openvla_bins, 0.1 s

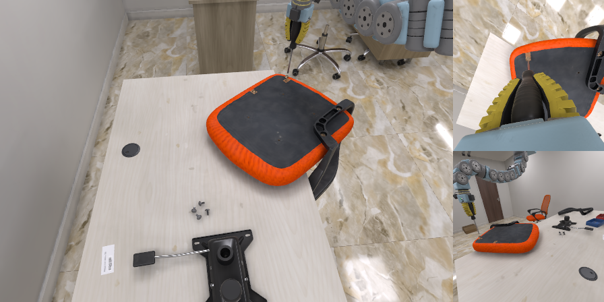R 262 -431 1088, 1 62 78, 80 47 -38, 18. Base. Camera 854, -2 -63 -78

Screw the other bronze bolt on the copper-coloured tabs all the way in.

128 129 131 128 129 127 12 128 128 128
